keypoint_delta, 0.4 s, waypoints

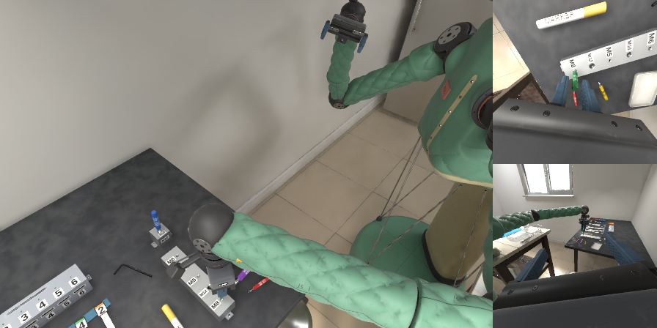R 296 433 1033, -36 7 -93, -92 -22 34, 110. L -61 702 366, 0 100 0, -27 0 96, 24. Camera 798, 0 68 74, 100 1 0

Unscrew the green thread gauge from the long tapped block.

R500500500499500500499500500 L500502500
